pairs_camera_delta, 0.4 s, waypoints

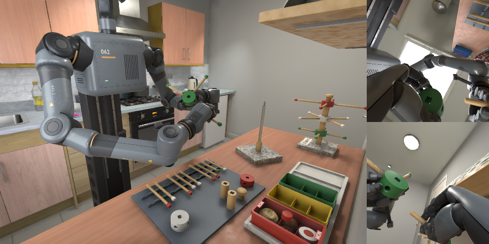R 89 -22 697, 47 12 88, 47 -87 -13, 2, tips 17 37 123, 24 57 125, 6 56 125, -14 42 56. L 25 -91 750, -13 -1 -99, 96 -27 -12, 46, tips 16 -14 124, 26 -77 125, 6 -76 124, -14 -43 56. Base. Camera 474, 0 -95 -30

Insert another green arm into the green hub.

R: position x=-1 y=-28 z=+6 rotation rx=+13.4 ry=+1.6 rz=-6.7 grip=-2 thumb thumb_x=+6 thumb_y=+36 thumb_z=-20 index index_x=-2 index_y=-20 index_z=-9 middle middle_x=+0 middle_y=-19 middle_z=-11 ring ring_x=+0 ring_y=+0 ring_z=+0 | L: position x=+0 y=+0 z=+0 grip=-15 thumb thumb_x=+5 thumb_y=-42 thumb_z=-13 index index_x=-1 index_y=+22 index_z=-5 middle middle_x=-1 middle_y=+22 middle_z=-8 ring ring_x=+0 ring_y=+0 ring_z=+0 | base forward=+0 left=+0 turn_left=+0.0
